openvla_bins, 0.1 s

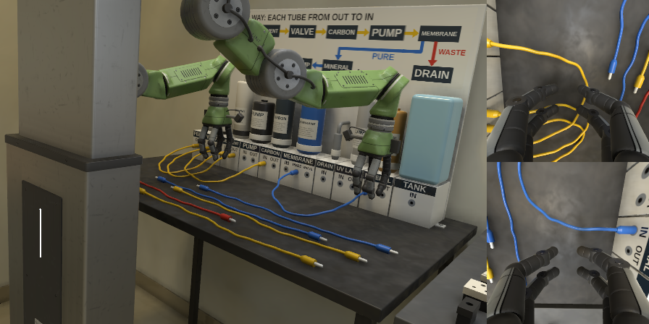R 308 69 1047, -11 97 22, 63 -10 77, 28, tips 19 -22 147, 18 22 146, -18 22 146, -18 -22 146. L -87 -23 1317, -7 98 20, -56 12 -82, 28, tips 19 22 146, 18 -22 146, -18 -22 147, -18 22 147. Base. Camera 351, 9 -97 -21

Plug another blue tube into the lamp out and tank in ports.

128 128 126 129 128 128 59 128 128 128 128 128 128 128 128 128 128 128 128 128 128 126 129 128 128 56 128 128 128 128 128 128 128 128 128 128 128 128 110 118 125
